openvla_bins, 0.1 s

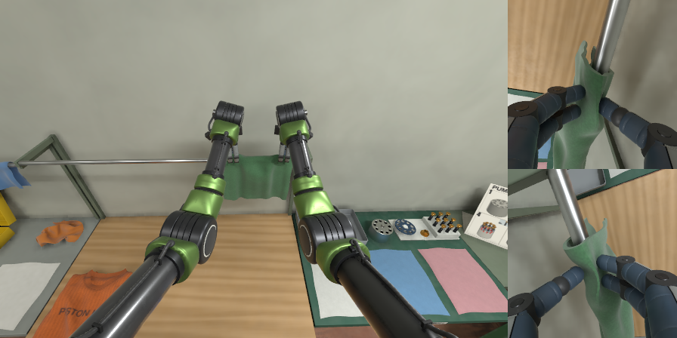R 116 -49 860, -1 69 72, -18 71 -68, 15, tips 0 -17 144, 12 13 145, -12 16 145. L -81 -48 858, 1 69 72, -18 -71 68, 13, tips 0 13 143, 12 -16 146, -12 -19 146. Base. Head 0 38. Camera 1861, 0 -79 -62

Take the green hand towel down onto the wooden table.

128 128 128 128 128 128 0 128 128 128 128 127 128 128 127 128 127 127 128 128 128 128 0 128 128 128 128 128 128 128 128 128 128 128 128 128 128
